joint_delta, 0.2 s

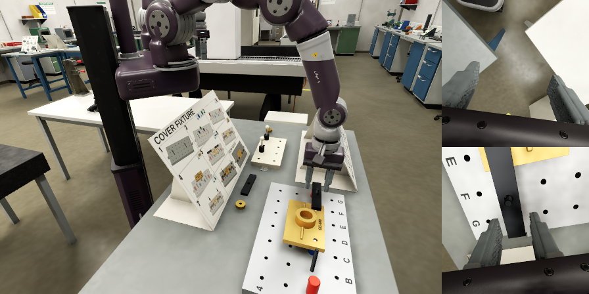R joints 42 57 39 61 -1 23 -92, 374 -477 76, -1 0 -100, -77 64 0, 40. L joints 33 9 15 133 -1 25 -32, 277 331 334, -1 0 -100, -1 100 0, 94. Torso joints 929. Base. Camera -58 -899 521, 28 82 -49, 94 -34 -4

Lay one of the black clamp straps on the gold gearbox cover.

R500501500499502500498508 B500500500
